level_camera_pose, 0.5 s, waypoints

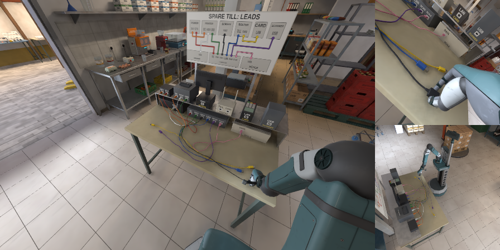R 379 750 327, -2 100 1, 44 0 90, 7, tips 16 30 124, 16 61 125, 6 44 67. Base. Head 32 42. Camera 766, 0 67 74, 100 0 0
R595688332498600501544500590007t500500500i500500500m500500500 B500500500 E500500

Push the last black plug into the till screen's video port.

R595688334518598498516499599000t501512497i501489497m500500496
